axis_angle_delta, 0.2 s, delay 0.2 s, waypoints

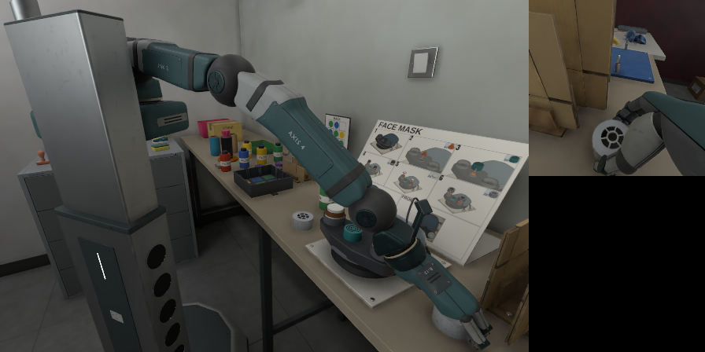R -54 -771 25, 41 -35 -84, -76 -64 -10, 57, tips 15 8 125, 21 80 126, 4 80 125. Base. Camera -492 -613 420, 85 38 -36, 40 -92 -3

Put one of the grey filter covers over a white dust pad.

position: 0.0 0.0 0.0; rotation: -0.39 0.27 -0.88 0.4; gripper: 5.7; thumb: 0.0 -0.1 0.0; index: 0.0 -0.6 0.0; middle: 0.0 0.0 0.0
base: 0.0 0.0 0.0
